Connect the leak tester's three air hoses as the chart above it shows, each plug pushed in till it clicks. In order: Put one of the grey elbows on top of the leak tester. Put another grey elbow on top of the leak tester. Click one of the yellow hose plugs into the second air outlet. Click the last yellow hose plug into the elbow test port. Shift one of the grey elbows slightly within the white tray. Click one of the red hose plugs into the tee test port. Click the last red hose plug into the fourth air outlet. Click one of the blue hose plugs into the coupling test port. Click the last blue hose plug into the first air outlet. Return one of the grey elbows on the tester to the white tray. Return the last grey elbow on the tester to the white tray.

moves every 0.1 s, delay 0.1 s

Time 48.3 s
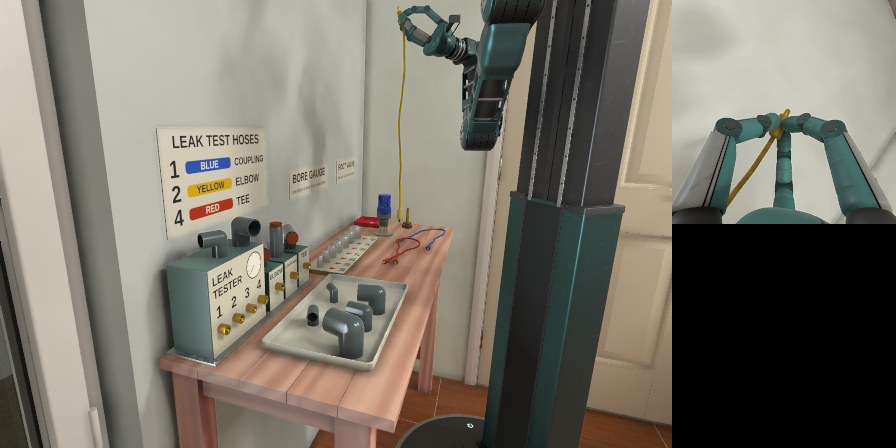C514 R549424546417445511539458582009t500486651i506504648m485508651e598503517

Rt499511494m511487492
R498506499t499511494m511487492
R495514497500502501500t499511494m511487492
R490526496500504502500t499510495m510487493
R486537494500506502500t499510495i498500499m510487493
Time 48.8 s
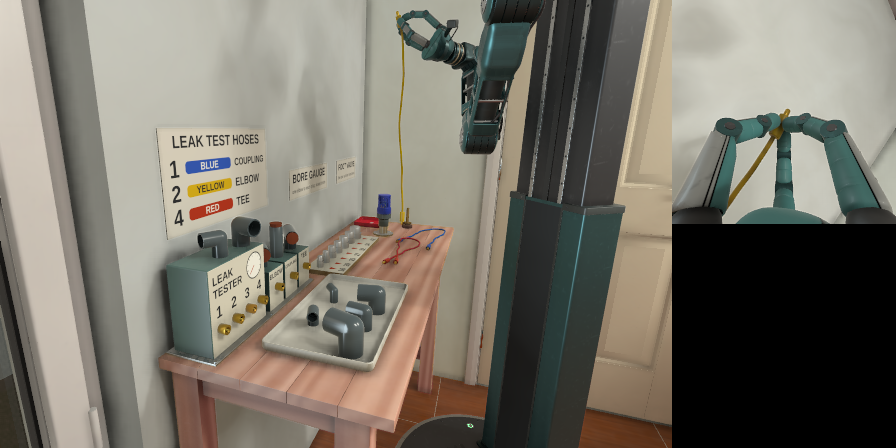C514 R547428545418444513541459581009t500486651i506504648m485508651e597505514

R484544492501507503500t499510495m510487493
R483548492501507503500t499509496i499500500m510488494
R482550491501506503500t499510495i498499499m511488493
R482549490501505502500t499510495m511487493
R481548487500504500500t499510494m511487492
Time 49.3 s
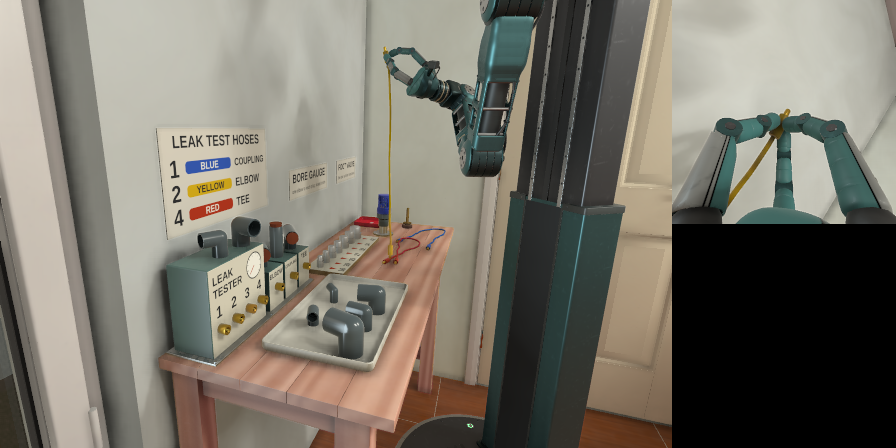C514 R538454541424439522553460575009t500486651i506504648m485508652e590517490

R480545483t499510494m511487492
R480543478500498497500t499510495i498500499m511487492
R480541474499495496500t499510495m511487492
R479537470498492494500t499510495m511487493
R479533467498490492500t499509496i500501500m509488494
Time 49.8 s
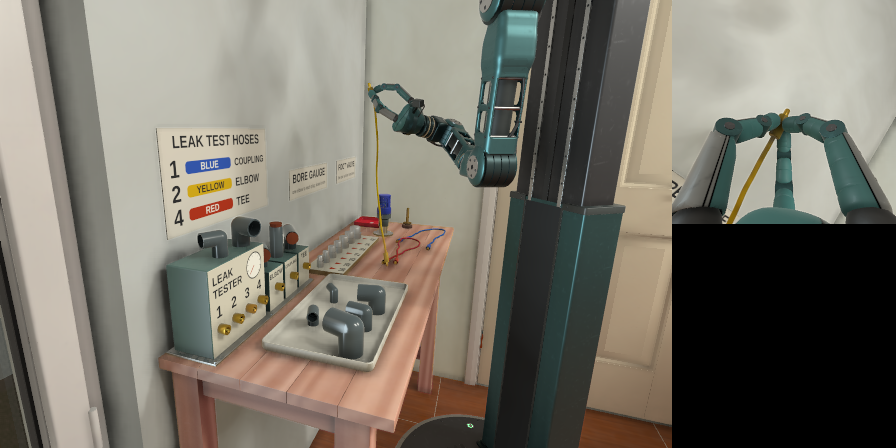C514 R527478529421442521550459577009t500486651i506503648m486508651e589521469

R480531465499488491500t499510495i498500499m511488493
R480530463499487490500t499510495m511487492
R479529463499487490500t499510494i498500499m511487492
R479529463500486490500t499510494i498500499m511487492
R479529463500486490500t499510495i498500499m511487492
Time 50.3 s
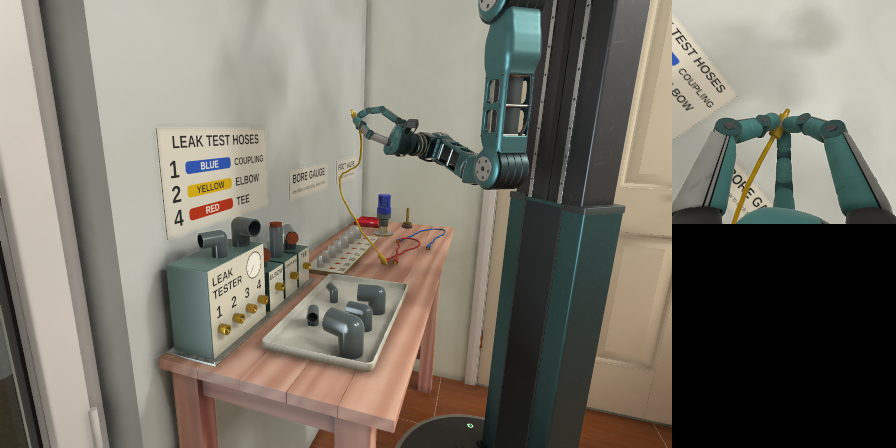C514 R515495509410457502524455586009t500486651i506504647m486508651e591521460

R479529464500487490500t499510495i498500499m511487492
R479529464501488490500t499510495i498500499m511487492
R480530463502489489500t499510495i498500499m511487492
R480530462502491488500t499510495i499500500m511487493
R481531463503494487500t499510495i499500500m511487493
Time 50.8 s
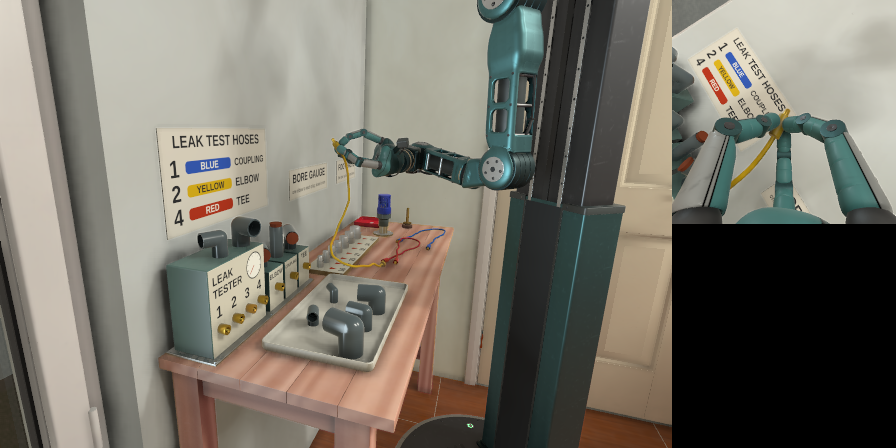C514 R504512488405475480495452587009t500486651i506504647m486508651e593520459

R483531463504496486500t499510495i499500500m511487493
R484531463504498485500t499510495i499500499m511487492
R484532462504500484500t499510495m511487492
R485532463504502483500t499510495m511487492
R485532463504503482500t499510495i499500500m511487492
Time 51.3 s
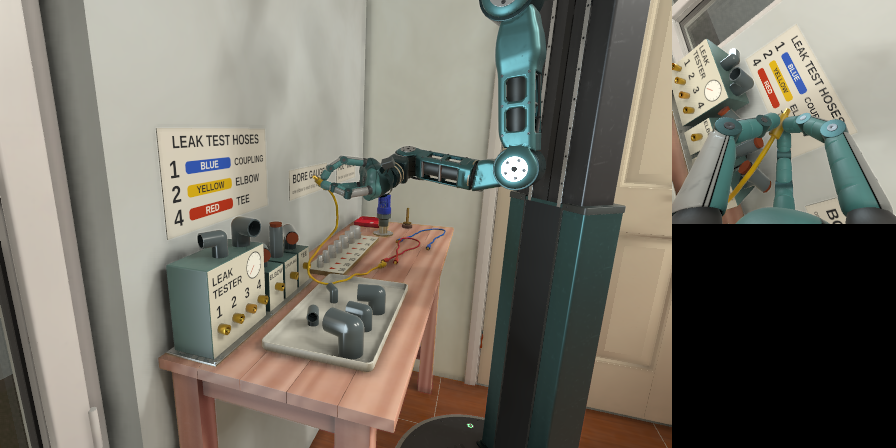C514 R494531466403503475477450583009t500486651i506504647m486508651e600520458

R484532463504503482500t499510495i499500500m511487492
R484532463504503482500t499510495i499500500m511487492
R484533463503503482500t499510495i499500500m511487492
R484532463502505483500t499511495i499500500m511487492
R484532462502508483500t499511495i499500500m511487492
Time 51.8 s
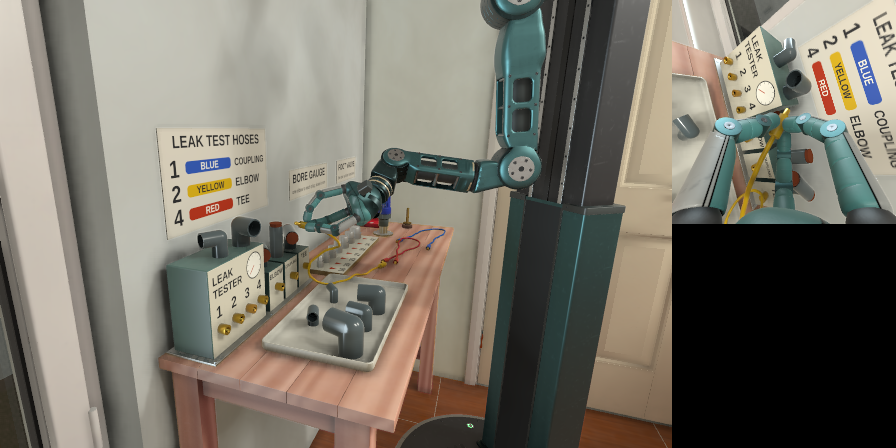C514 R486550446408536482466453582009t500486651i506504647m486508651e600520464

R486529464502510485500t499511495i499500500m511487493
R488526467501513488500t499510495m510487493
R490523471500515490500t499510495m510487493
R492520474499516492500t499511495m511486492
R493517477499517494500t499511495i499500500m511486492
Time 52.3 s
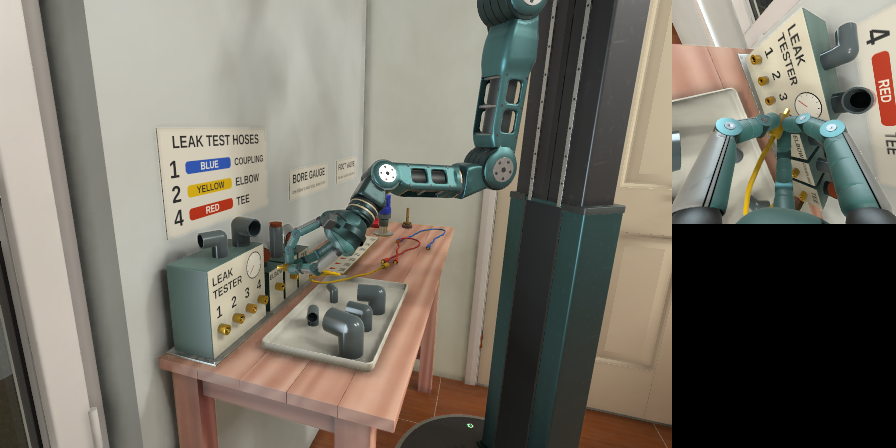C514 R480565428418557504476458588009t500486651i506504648m486508651e586521464

R494515479499518495500t499511495i499500500m511486492
R495514480498518496500t499510494m511487492
R495514480498517496500t499510494m511487492
R495515480498517495500t499507496i502502501m508489494
R494515481498517496500t499507496i501501500m508490494
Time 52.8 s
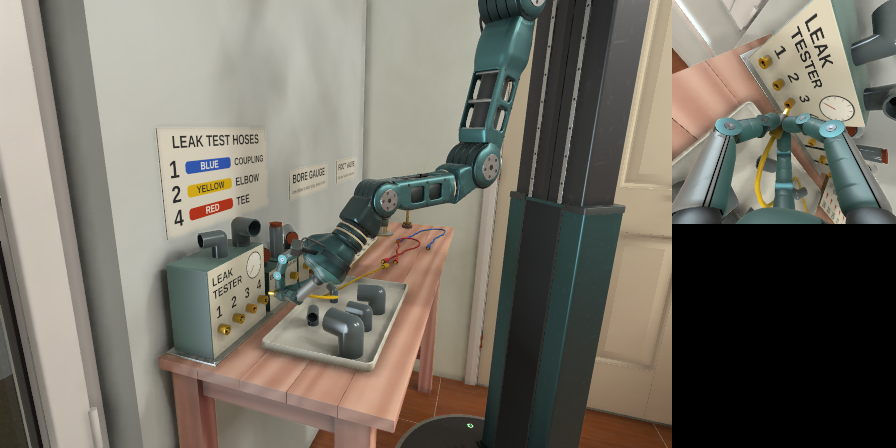C514 R477574417428563528502461592009t500486651i506503648m486508651e573519455

R489518487498514497500t499509496i499500500m510489494
R484522495498510498500t499511495i495497497m512489492
R483521502t499510495i497498498m511488492
R486516505499502499500t499510495m511488492
R492510504t499510495m511488492
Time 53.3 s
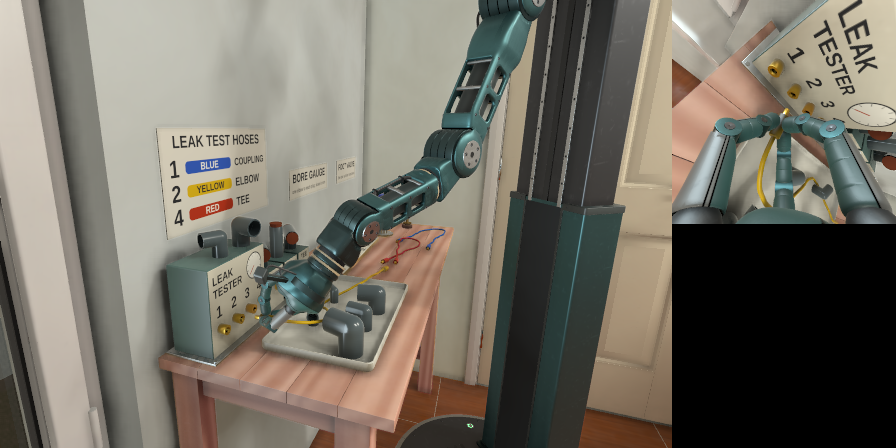C514 R470584414437567540518463591008t500486651i506503647m486508651e558512442

Rt499510495i499500500m510488493
Rt499507497i504502502m507491495
R500500500t499507497m507491495
Rm507491495
Rt500504498m505495497
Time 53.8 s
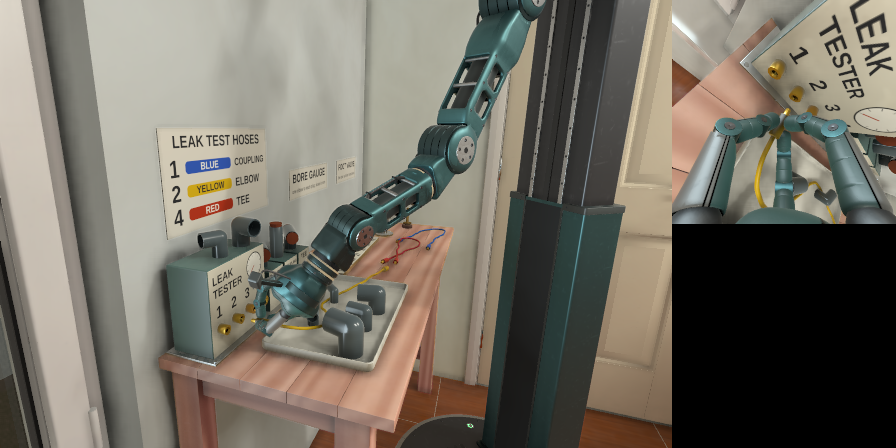C514 R468586414437567540519463591011t500485651i508505649m485509651e555510441

Rm505495497
R496500502m505495497
R490501504m505494497
R488501504m505494497
R490501503501501500500m505494497
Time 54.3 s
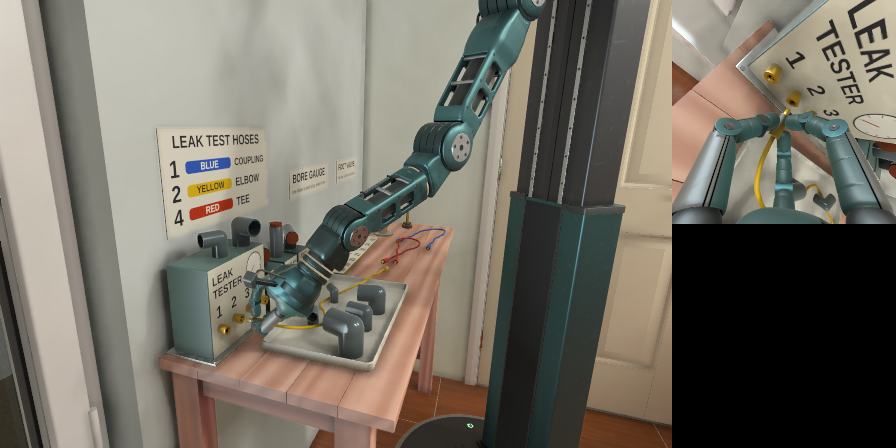C514 R465586415437567540519463591012t500485651i509505649m485509652e553508440

R492500503m505494497
R493499503500500500500m505494497
R495500502m505494497
R497499501i499500500m507494497
Rt500506498i498499499m508493496
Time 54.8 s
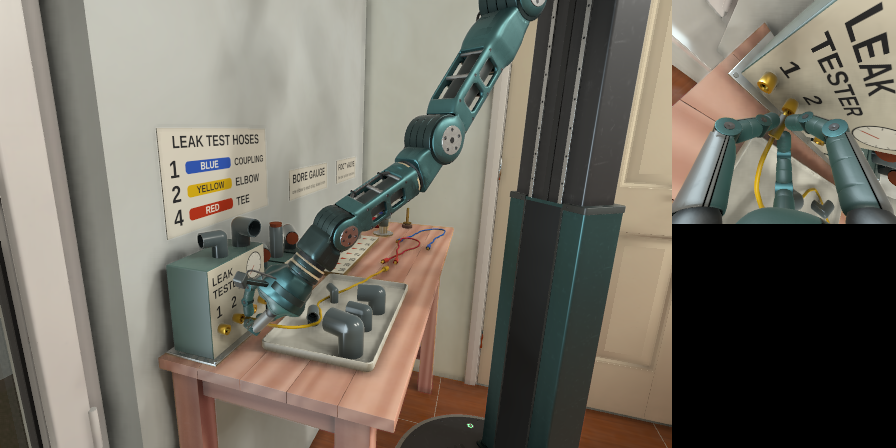C514 R462587416438567541519463591012t500485651i509505649m485509652e548505439

Rt499507497i496498498m509492495
R497500501t499508496i494497497m511490493
Rt499515492i487492491m520484487
R496499501t499524485i477487481m530479476
R495500502t499525484i477487480m531479474
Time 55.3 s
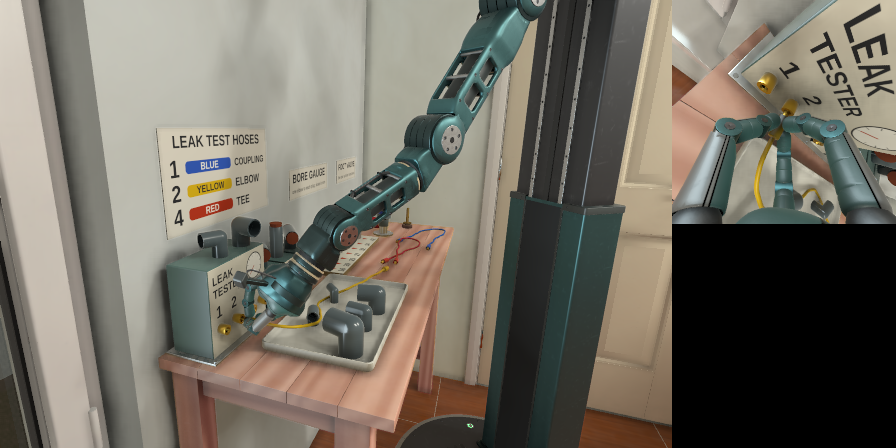C514 R462587416438567541519463591008t500486651i506503647m486508651e548505439

R495500502t499524484i478488481m530479475
R493501503t499524484i481489484m530479475
R491502504t499524485i483490487m530479475
R490502505t499523485i485492489m530479474
R488500505t499519488i491495495m525481479
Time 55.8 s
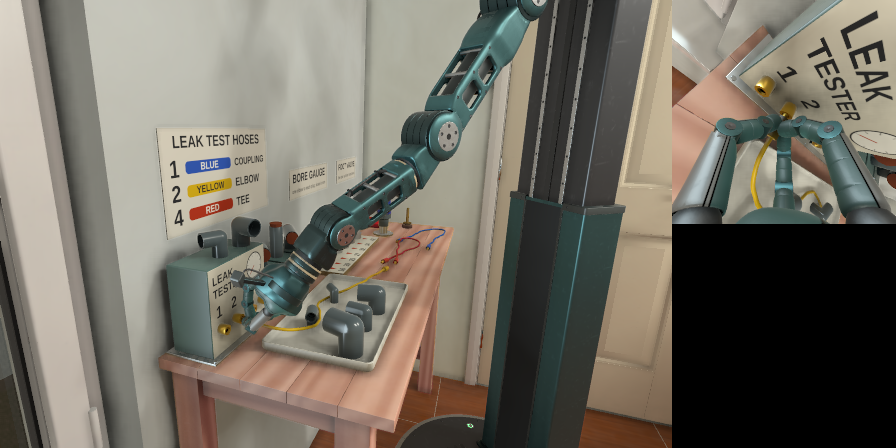C514 R461587417438567541519463591002t500488650i501500642m487508651e546503438

R488499505t499516491i496498500m521483484
Rt500511494i497498500m518490489
R489499505t500507497i502501503m513493493
Rt500503499i507504506m507496496
Rt500501500i511506508m504498498
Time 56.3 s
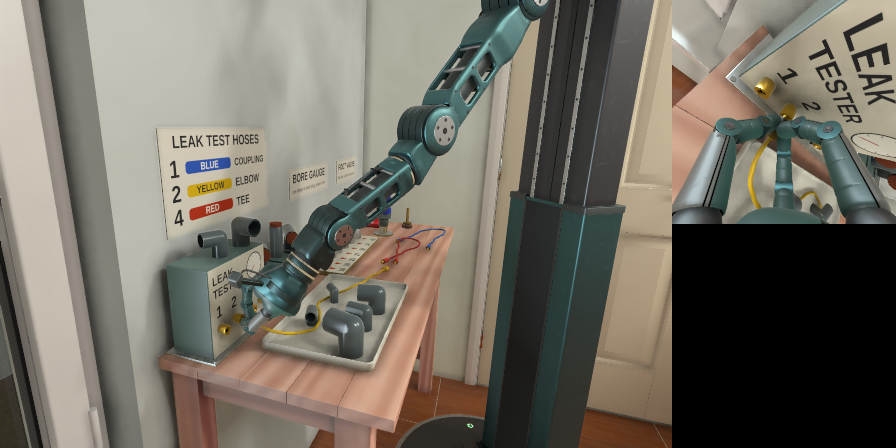C514 R460587417438567541519463591003t500487650i499500642m487508651e543501437

R493500503
R499501500t500501500i504502502m503498499
R500501500t500500501i497498498m502499500
R500501499t500499500i495497497m501500500
R500501499i497498498m499500500
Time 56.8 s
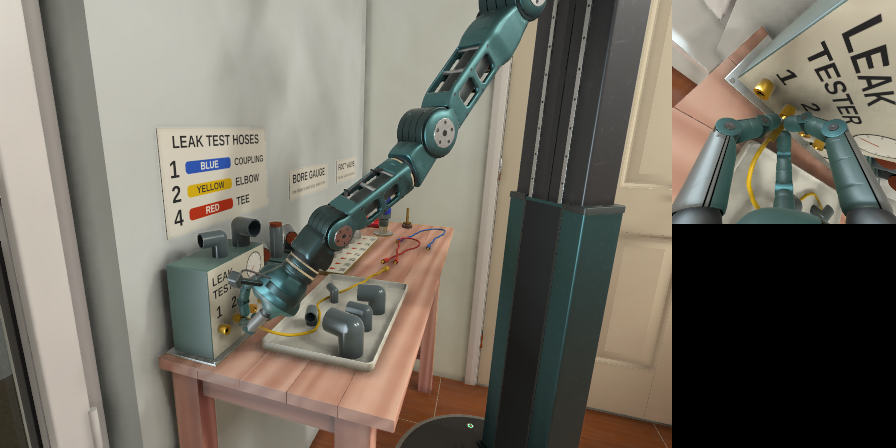C514 R460587417438567541519463591009t500486651i507504647m486508651e544502437

Rt500498500i500500499
R501501499t500497500i502501499m498501499
R503501499t500495500i503502500m497502500
Rt500493501i510506504m493504501
Rt500493502i512507505m492505502
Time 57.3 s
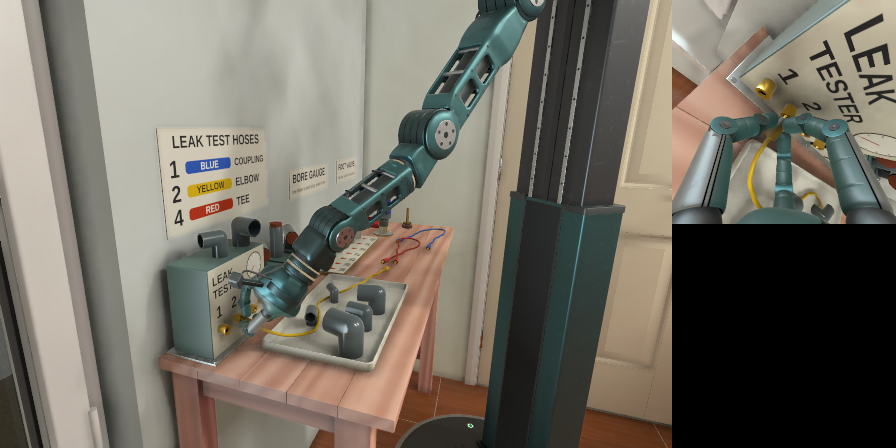C514 R461587417438567541519463591014t500482650i507504646m483510650e545503437

Ri511506505
Rt500497501i507504503m499501501
Ri504502502
R501501500500498501500i503502501m502499500
R502502500501495502500
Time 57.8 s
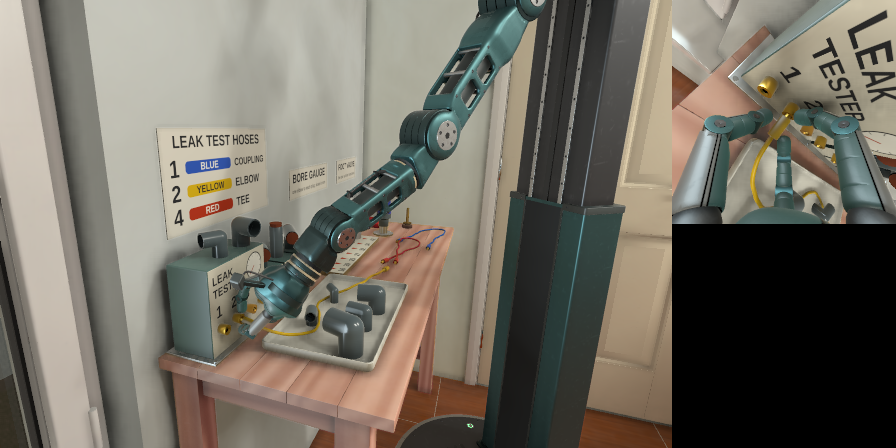C514 R461587416437567540519463591032t500476652i520511652m477513652e545503437

R504503500502492504500
R506504500503489505500t500501500i500500501
R506503500503490505500t500505500i496498500m504498500
R504502500502492504500
R502502499t500505500i495497500m504498500
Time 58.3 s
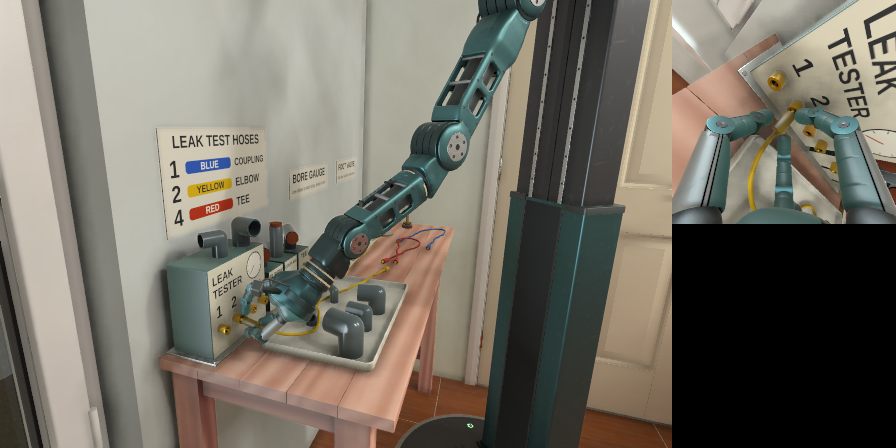C514 R463589416427560532507460591028t500478652i520511653m480512652e551508442

R501503500500498501500t500505500i496498500m504498500
R499501500i496498500m504498500
R499501501t500501500i498499500m501499500
Rt500504498i493496497m506496497
R498501501i493496496
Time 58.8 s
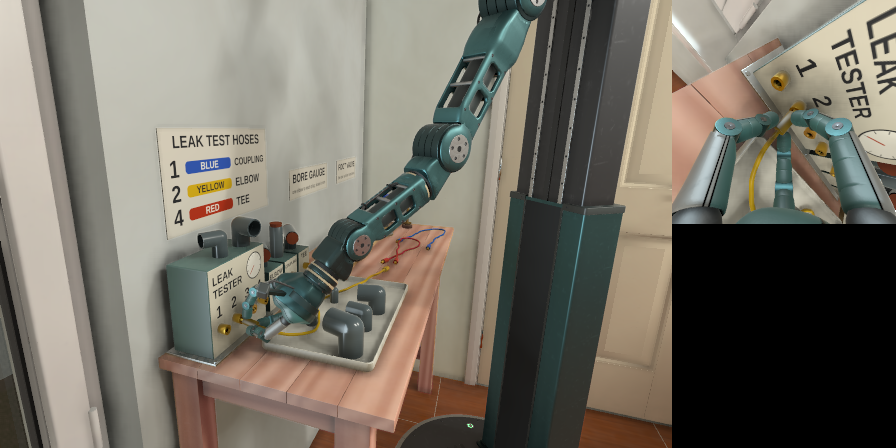C514 R463589416425559530505460591019t500484652i516509653m483510653e553509443

R497500502499500498500
R498499502498500495500
R498498502498499494500t500502499
R497498502498498494500
R496498502498499495500
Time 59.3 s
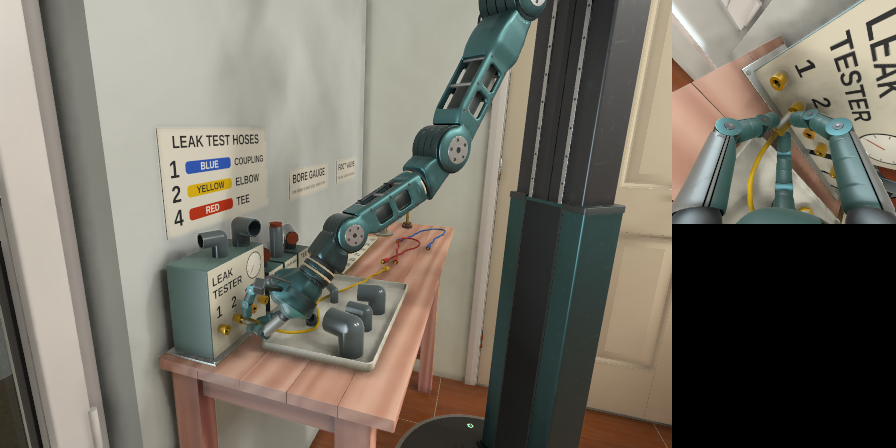C514 R463589416428564528501461592017t500485651i515509651m484509652e553510444

R494499502
R492500503
R490501504i496498499
R488502504
R487503504
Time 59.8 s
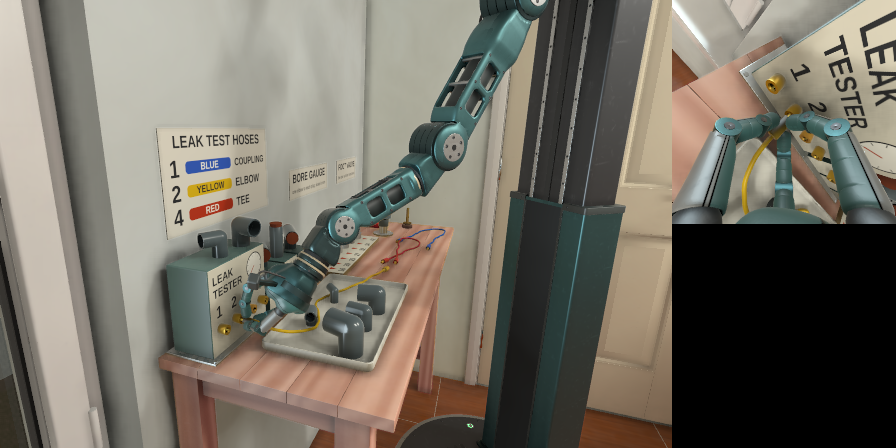C514 R461588417430566526499463593012t500485651i509505648m484509652e551509445

R489504504
R491505503i503502504
R492505503
hold
hold
R495504502
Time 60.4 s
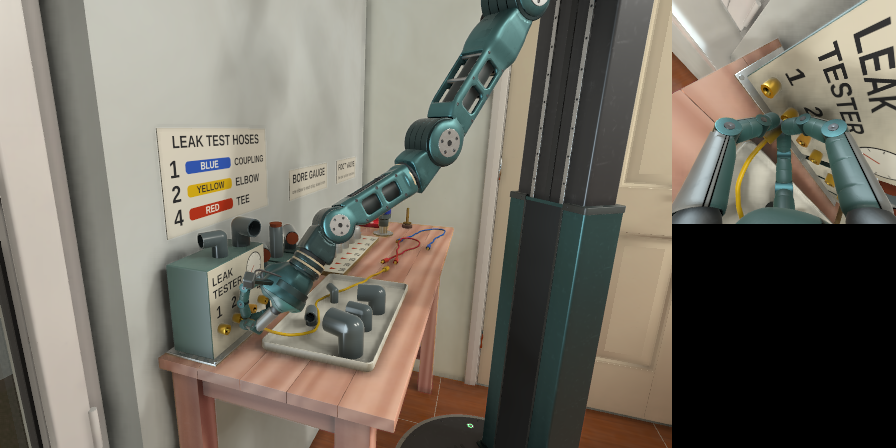C514 R460587417430566526500463593009t500485651i505503644m484509652e548507444

R497502500
R497502500t500500499i507504506m504498498
R497502500t500495501i511506507m499500500
R498502500500499500500t500491501i515509507m495503500
R498502499t500491502i514508506m494503501
